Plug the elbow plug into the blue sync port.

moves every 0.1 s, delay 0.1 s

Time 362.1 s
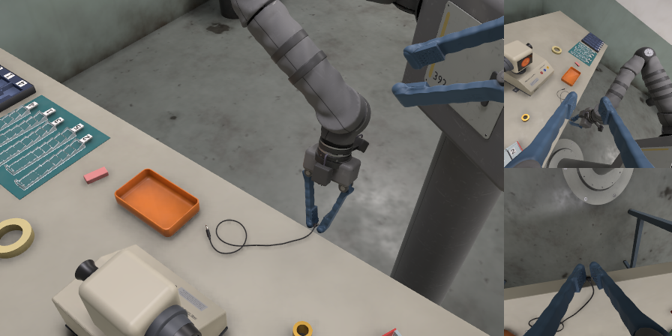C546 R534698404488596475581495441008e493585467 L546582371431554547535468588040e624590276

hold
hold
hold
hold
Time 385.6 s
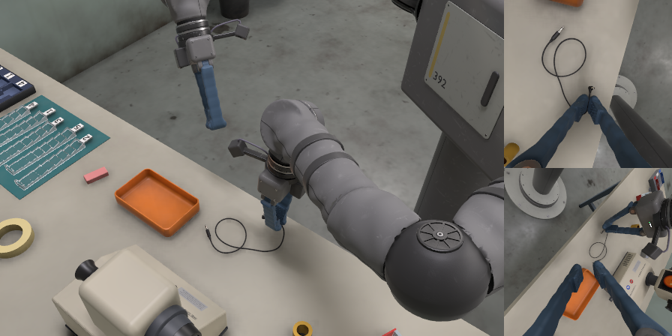C546 R483655433521582447526443422020e513587538 L512686397493600505558500582001e547603318

hold
hold
hold
hold
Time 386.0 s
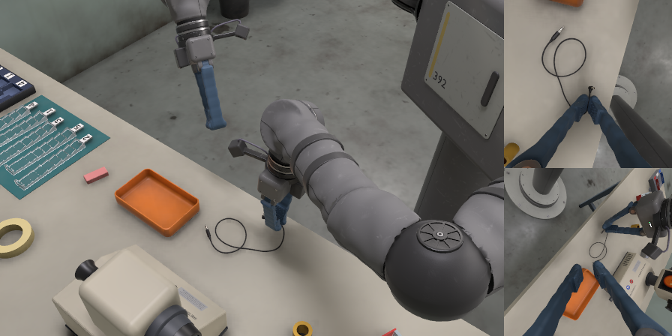C546 R483655433521582447526443422020e513587538 L512686397493600505558500582001e547603318

hold
hold
hold
hold
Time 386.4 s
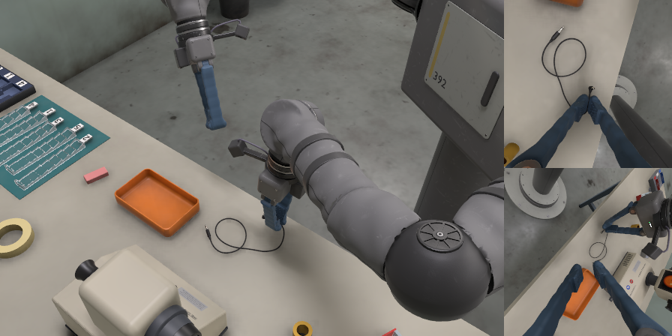C546 R483655433521582447526443422020e513587538 L512686397493600505558500582001e547603318

hold
hold
hold
hold
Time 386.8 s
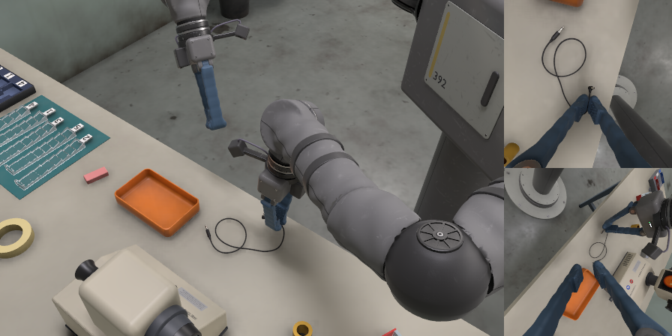C546 R483655433521582447526443422020e513587538 L512686397493600505558500582001e547603318

hold
hold
hold
hold
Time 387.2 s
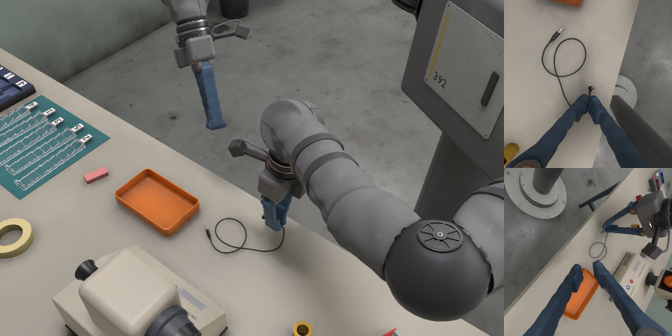C546 R483655433521582447526443422020e513587538 L512686397493600505558500582001e547603318

hold
hold
hold
hold
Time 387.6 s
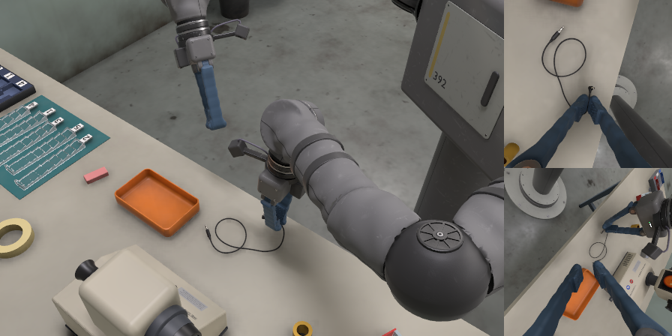C546 R483655433521582447526443422020e513587538 L512686397493600505558500582001e547603318

hold
hold
hold
hold
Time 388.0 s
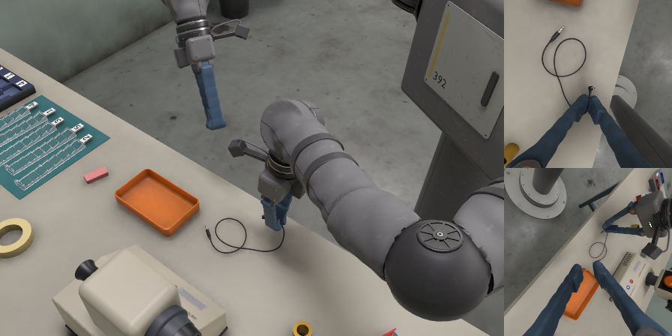C546 R483655433521582447526443422020e513587538 L512686397493600505558500582001e547603318

hold
hold
hold
hold
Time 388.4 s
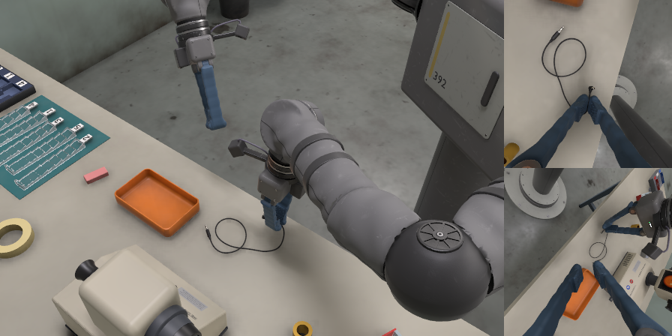C546 R483655433521582447526443422020e513587538 L512686397493600505558500582001e547603318

hold
hold
hold
hold
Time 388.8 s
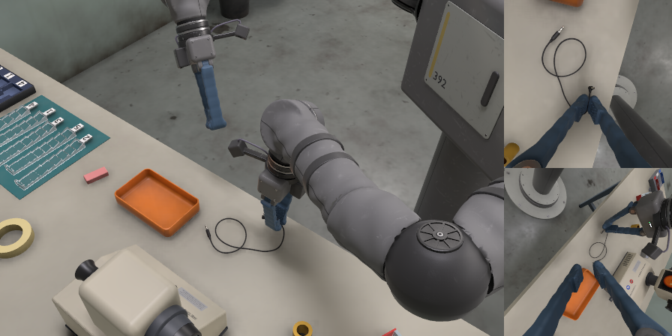C546 R483655433521582447526443422020e513587538 L512686397493600505558500582001e547603318

hold
hold
hold
hold
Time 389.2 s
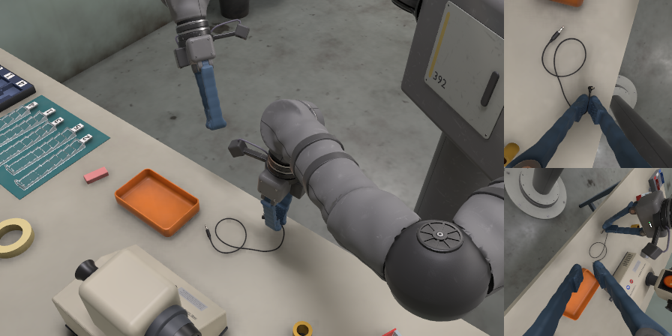C546 R483655433521582447526443422020e513587538 L512686397493600505558500582001e547603318

hold
hold
hold
hold
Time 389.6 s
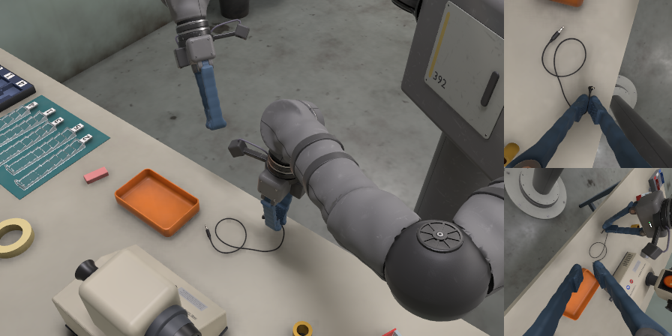C546 R483655433521582447526443422020e513587538 L512686397493600505558500582001e547603318

hold
hold
hold
hold
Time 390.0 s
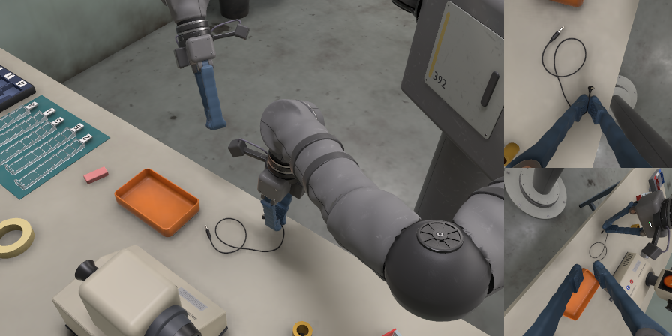C546 R483655433521582447526443422020e513587538 L512686397493600505558500582001e547603318

hold
hold
hold
hold
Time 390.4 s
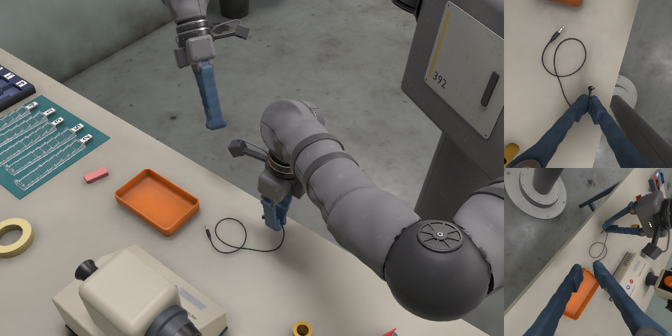C546 R483655433521582447526443422020e513587538 L512686397493600505558500582001e547603318

hold
hold
hold
hold
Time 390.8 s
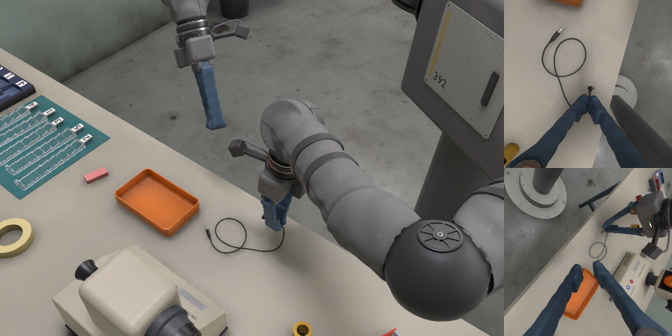C546 R483655433521582447526443422020e513587538 L512686397493600505558500582001e547603318

hold
hold
hold
hold
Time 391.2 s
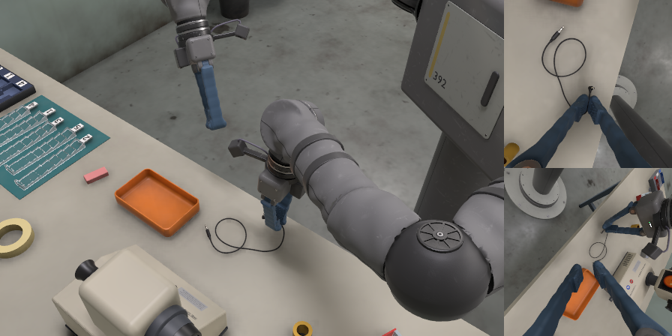C546 R483655433521582447526443422020e513587538 L512686397493600505558500582001e547603318

hold
hold
hold
hold
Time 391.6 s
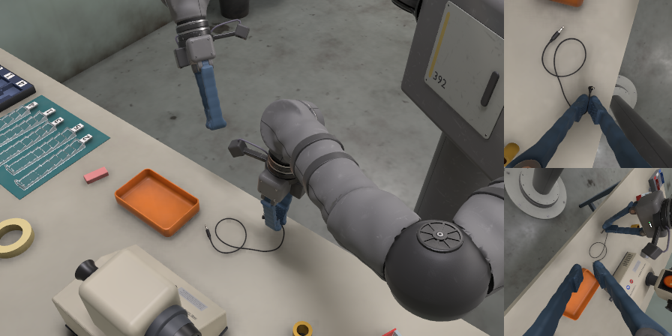C546 R483655433521582447526443422020e513587538 L512686397493600505558500582001e547603318

hold
hold
hold
hold
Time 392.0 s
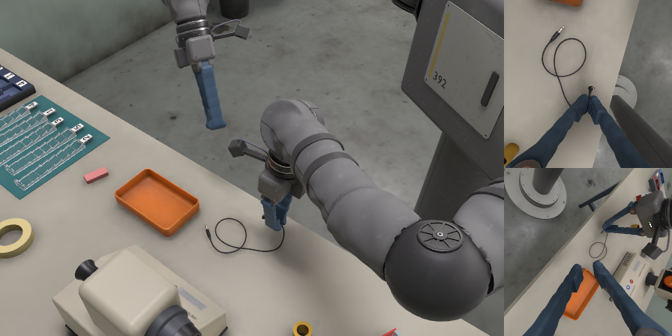C546 R483655433521582447526443422020e513587538 L512686397493600505558500582001e547603318

hold
hold
hold
hold
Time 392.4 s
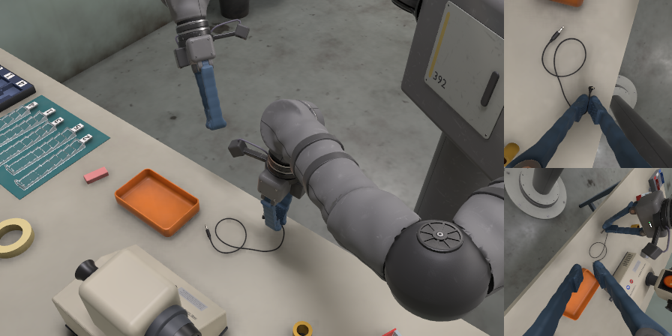C546 R483655433521582447526443422020e513587538 L512686397493600505558500582001e547603318

hold
hold
hold
hold
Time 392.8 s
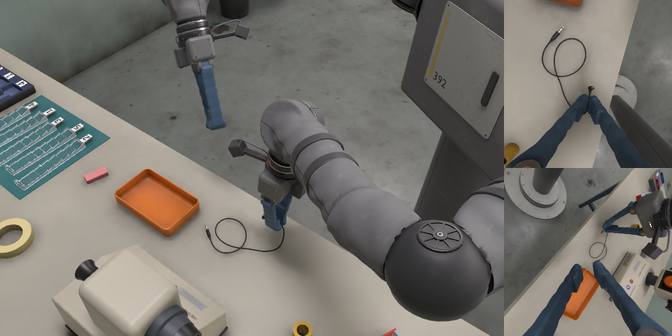C546 R483655433521582447526443422020e513587538 L512686397493600505558500582001e547603318

hold
hold
hold
hold
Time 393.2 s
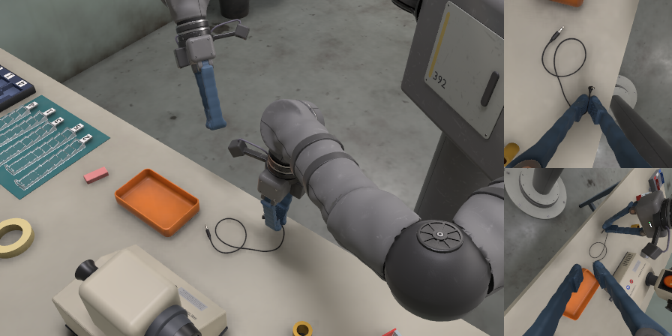C546 R483655433521582447526443422020e513587538 L512686397493600505558500582001e547603318

hold
hold
hold
hold
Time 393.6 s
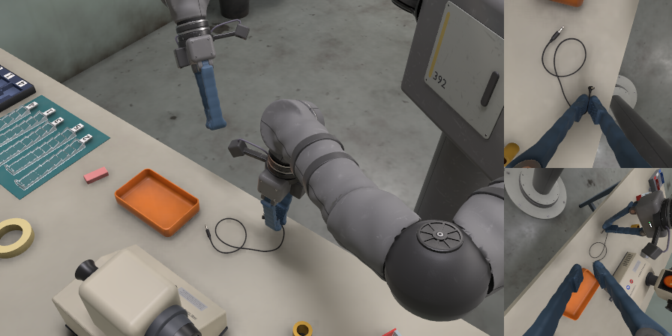C546 R483655433521582447526443422020e513587538 L512686397493600505558500582001e547603318

hold
hold
hold
hold
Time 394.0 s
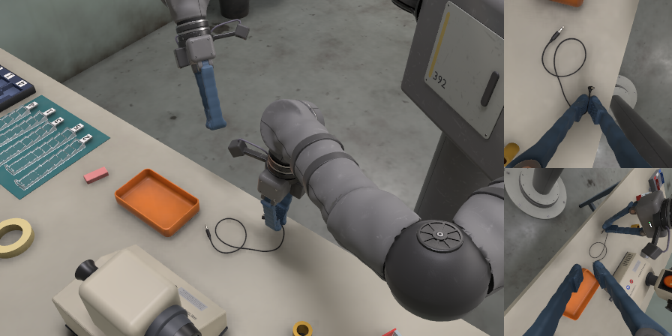C546 R483655433521582447526443422020e513587538 L512686397493600505558500582001e547603318

hold
hold
hold
hold
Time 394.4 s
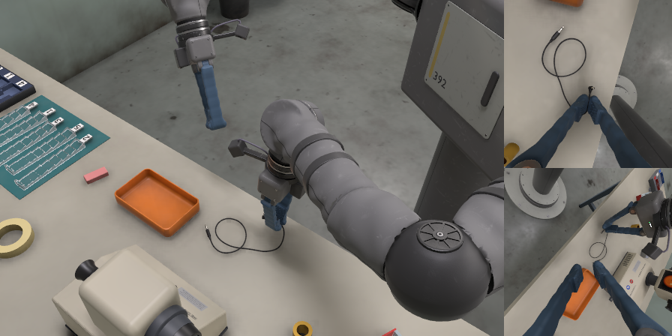C546 R483655433521582447526443422020e513587538 L512686397493600505558500582001e547603318

hold
hold
hold
hold
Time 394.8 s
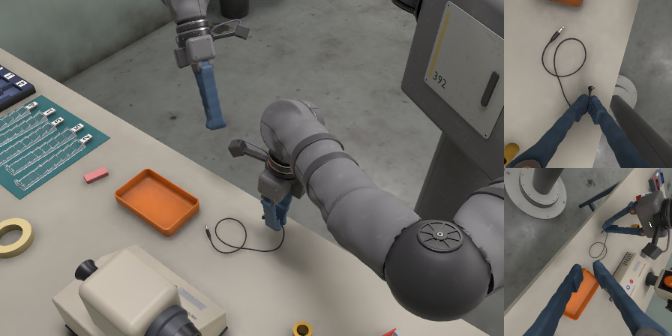C546 R483655433521582447526443422020e513587538 L512686397493600505558500582001e547603318

hold
hold
hold
hold
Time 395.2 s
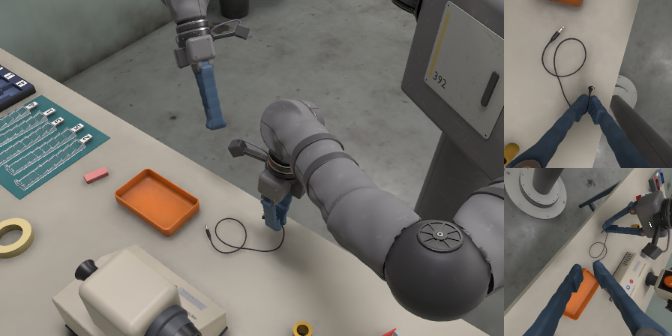C546 R483655433521582447526443422020e513587538 L512686397493600505558500582001e547603318

hold
hold
hold
hold
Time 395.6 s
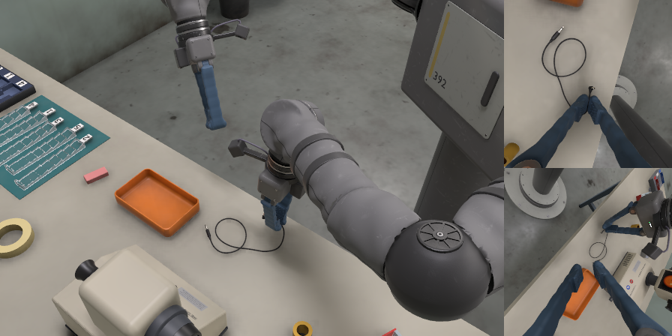C546 R483655433521582447526443422020e513587538 L512686397493600505558500582001e547603318

hold
hold
hold
hold
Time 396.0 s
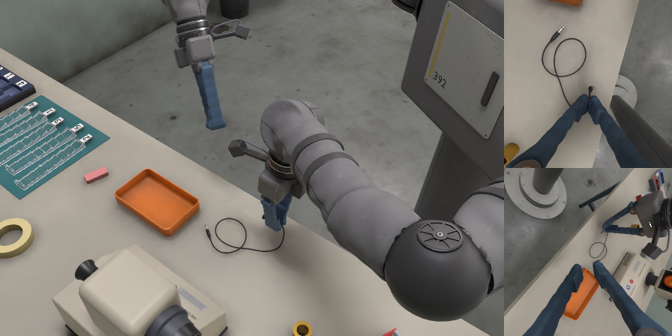C546 R483655433521582447526443422020e513587538 L512686397493600505558500582001e547603318

hold
hold
hold
hold
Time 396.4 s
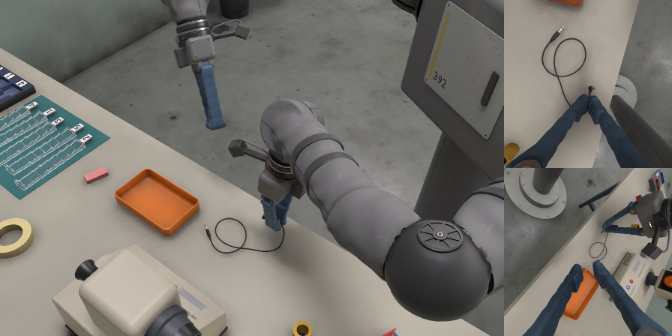C546 R483655433521582447526443422020e513587538 L512686397493600505558500582001e547603318

hold
L499493500506504505500
L498485500512509511500
L497479499516513515500
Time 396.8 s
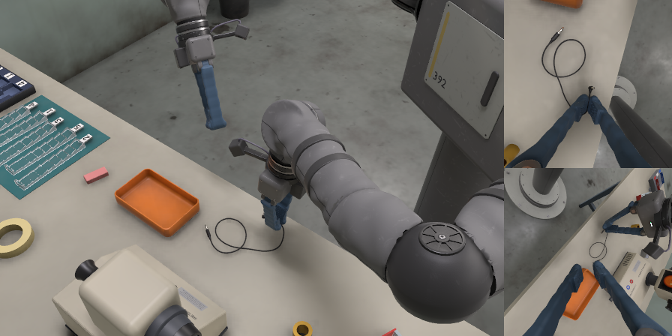C546 R483655433521582447526443422020e513587538 L511685397489599510561499580001e549604315

R500499499501501499500 L497476499518514517500
R500497496505504493500 L496475499519515518500
R501494492509509485500 L496474499520515518500
R502491489513512479500 L497474499520515518500
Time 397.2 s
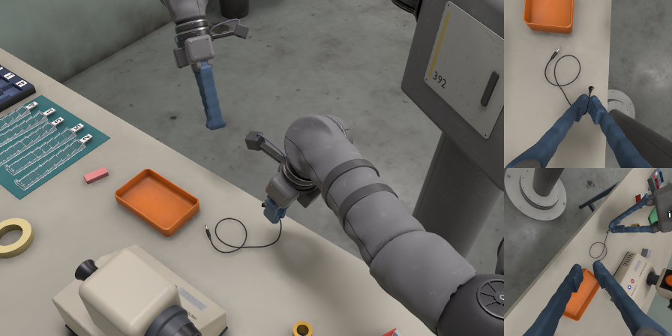C546 R483655433523582448523444421020e512587537 L511678397476593528571497570001e558607304

R503490488515514476500 L497474499520515518500
R503489488515514475500e480485462 L497475499519515518500
R503489487515514474500 L496476499519515519500
R503488487515514474500 L495477499519516519500
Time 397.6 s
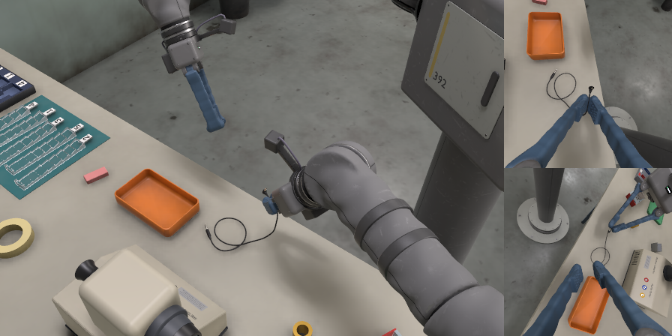C546 R484652429537582456497454411020e506583527 L510670397466579551582498557001e572613293

R503488487515514474500 L495478499518516520500
R503489487515514474500 L493479498518515520500
R503489487515514475500e485506467 L493480498517515521500
R504488486513513475500e486510471 L493481498517514521500
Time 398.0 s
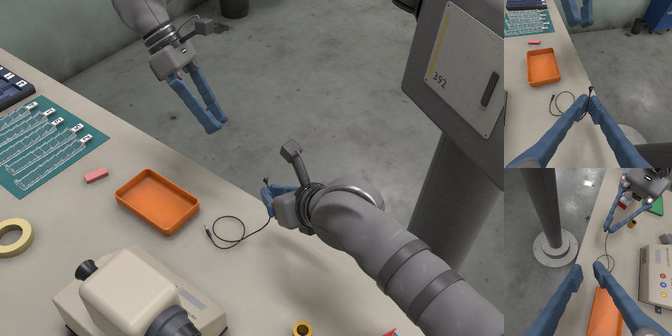C546 R484648426553576462473473408020e501580516 L508663397463560571590506542001e584619286

R505488485510512476500 L492481498517514521500
R507488483504509478500 L492481498517514521500
R509489480498506480500 L492481498517515522500
R513489477489503483500 L493481498518515522500
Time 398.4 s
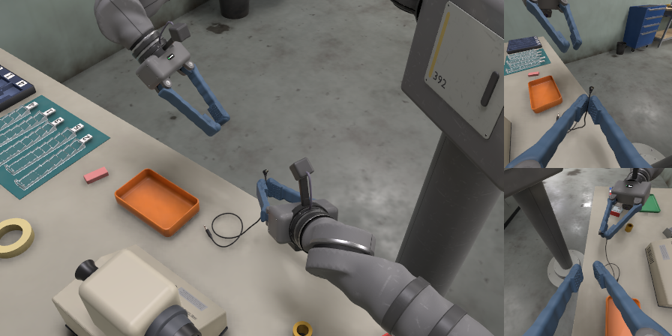C546 R486645421566564462457491410020e497583507 L506658396464539585593520530001e592628285

R516490475481500485500 L494481498518515522500
R518489474475499487500 L495480498518515522500
R519489474471498489500 L495480498518515522500
R519489473470497489500e497534500 L495480498518515522500
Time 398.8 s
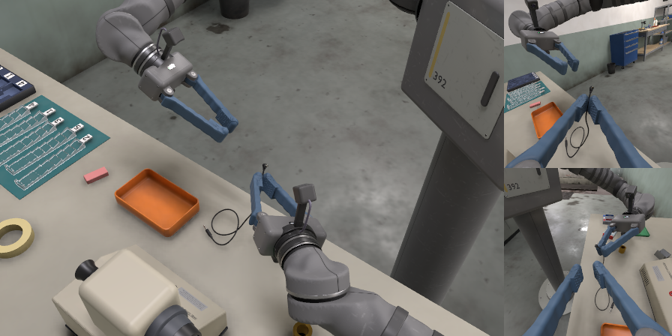C546 R492641412576542450455479413020e495594506 L504651395474512596590539519001e594646293

R519489473469497490500 L495481498517514521500
R519489472469497489500e498544493 L497486498513510515500
R519490474470498490500e500550493 L498491499
R514492482478499492500e501542495 L500496500503503504500
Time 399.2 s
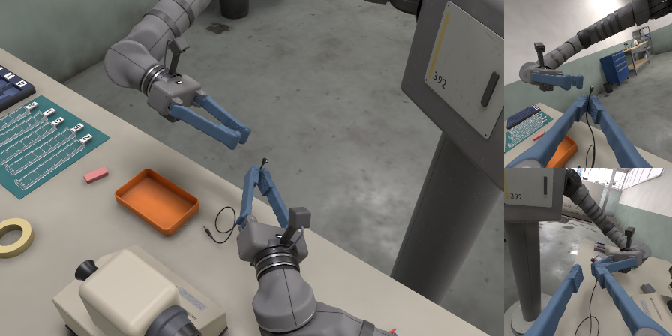C546 R497638404581519444455459421020e494602505 L502647395485495599584551515001e590653299

R508495490 L500498500501501502500
R503497496494500498500
L500500500
hold
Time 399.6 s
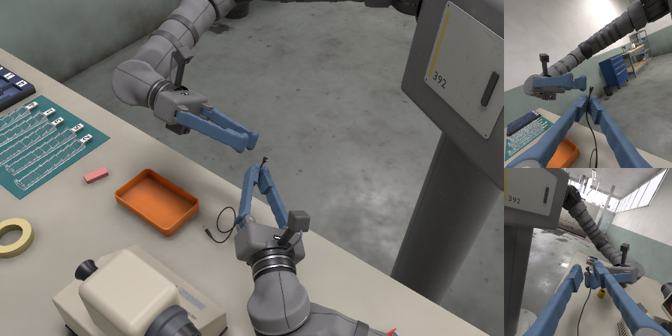C546 R500636401582506443453450427020e494612504 L502646395487493599583553515001e589654300

hold
hold
hold
hold
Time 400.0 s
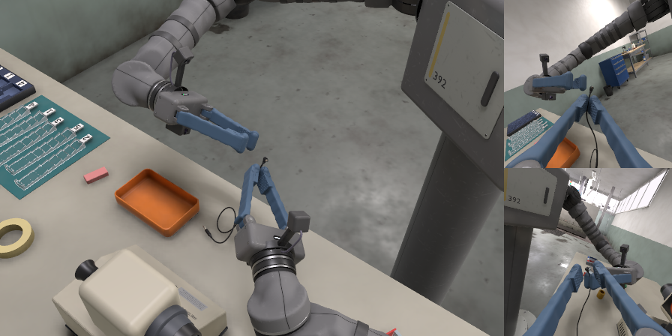C546 R500636401582506443453449428020e494613504 L502646395487493599583553515001e589654300

hold
hold
hold
hold
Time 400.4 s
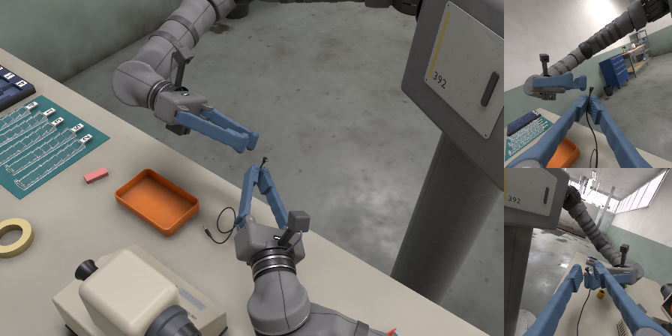C546 R500636401582506443453450428020e494613504 L502646395487493599583553515001e589654300

hold
hold
hold
hold
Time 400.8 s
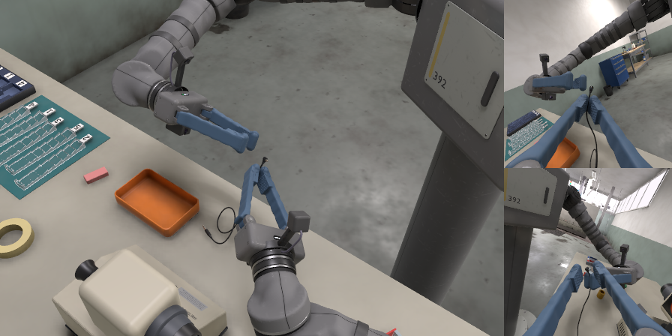C546 R500636401582506443453450428020e494613504 L502646395487493599583553515001e589654300

hold
hold
hold
hold
